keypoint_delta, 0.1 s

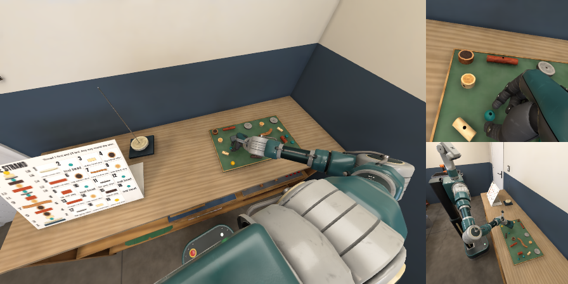R 105 648 423, -37 93 4, 10 0 99, 11, tips 15 28 125, 16 65 126, 6 44 74, -10 40 66, -21 39 60. Base. Head -28 55. Camera 688, 0 82 58, 100 0 0

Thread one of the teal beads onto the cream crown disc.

R498505502499499497500499505t500500500i500500500m500500500r499500500l500500500 B500500500 E500500
